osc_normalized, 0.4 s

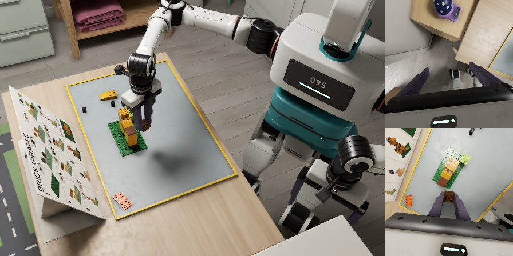R 428 -431 140, 0 1 -100, -99 11 0, 31. L 475 180 284, 0 0 -100, 0 -100 0, 128. Base. Camera 1082 162 1193, -54 -33 -77, -58 81 6

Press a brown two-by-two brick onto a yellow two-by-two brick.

[-0.024, -0.441, 0.189, -0.008, -0.007, -0.459, 0.69, 0.000, 0.000, 0.000, 0.000, 0.000, 0.000, -1.00, 0.000, 0.000, 0.000]
